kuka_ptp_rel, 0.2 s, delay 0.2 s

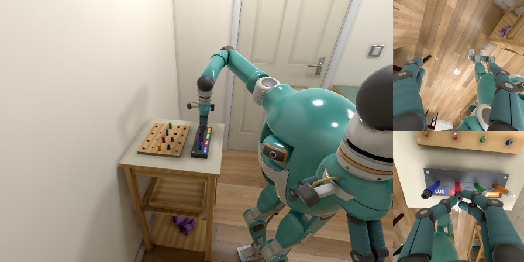R joints 99 104 -81 140 -81 81 -16, 312 -326 973, 1 -6 -100, -29 -95 5, 3, tips 0 -10 145, 12 13 147, -12 7 146. L joints 28 127 15 106 -47 103 -60, 318 371 1203, 0 0 -100, 0 -100 0, 126, tips 0 75 145, 12 -74 147, -12 -74 147. Torso joints 457. Base. Camera 562 499 1525, -21 -81 -55, -97 26 -1

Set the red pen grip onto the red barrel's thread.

R: PTP_REL {A1 -1.02, A2 -0.75, A3 0.93, A4 -1.65, A5 1.39, A6 0.43, A7 22.87}
R: GRIP(1.3)
